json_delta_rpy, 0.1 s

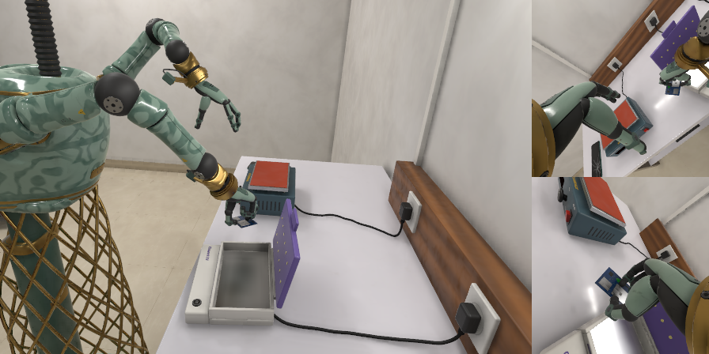R 492 -22 76, 2 1 -100, 79 61 2, 13, tips 15 20 92, 15 54 92, 5 38 54. L 402 109 277, 0 0 -100, -100 0 0, 81, tips 13 10 103, 18 -89 104, 3 -89 105. Camera 591 -751 523, -6 91 -40, 100 8 4

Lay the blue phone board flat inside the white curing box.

{"right": {"position": {"x": 4.2, "y": -22.3, "z": 0.5}, "rotation": {"roll": 0.1, "pitch": 0.0, "yaw": 1.4}, "grip": 0.00}, "left": {"position": {"x": 0.2, "y": -0.3, "z": 0.0}}}
